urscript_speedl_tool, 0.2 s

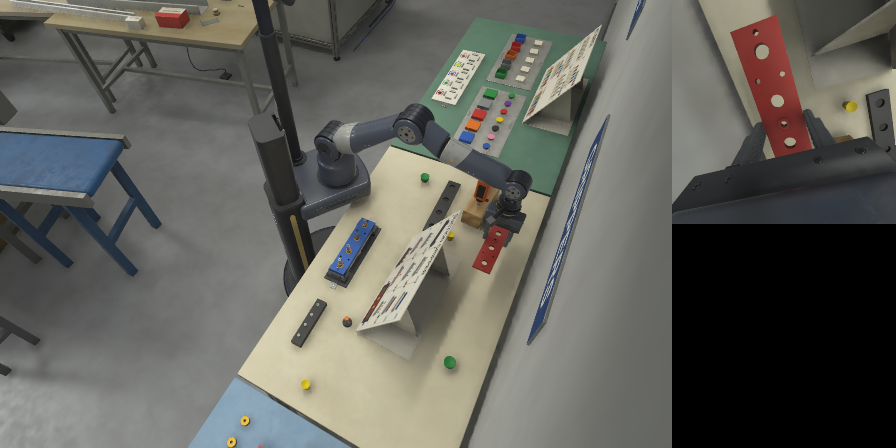R 406 1183 773, -8 99 -14, -85 0 52, 56. Base. Camera 1356, -7 81 59, 100 9 0

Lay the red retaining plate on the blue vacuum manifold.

speedl(in_tool([0.112, 0.081, -0.198, 0.01, 0.00, -0.02]), a=5)
rq_move(149)
set_base([0.000, 0.000, 0.00])
